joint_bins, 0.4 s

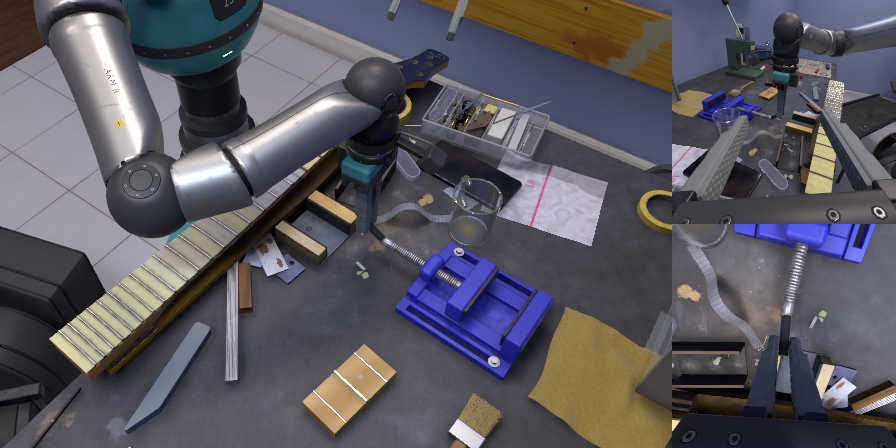R joints 64 33 -71 108 -109 101 65, 378 -79 57, 1 -1 -100, 7 -100 1, 11. L joints -13 39 31 124 120 -80 135, 300 173 215, 29 -94 -17, -93 -31 18, 80. Torso joints 155. Camera 664 -551 719, -37 51 -77, 81 58 0

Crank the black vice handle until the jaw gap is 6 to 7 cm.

125 122 128 124 125 128 189 31 128 128 128 128 128 128 127 255 129
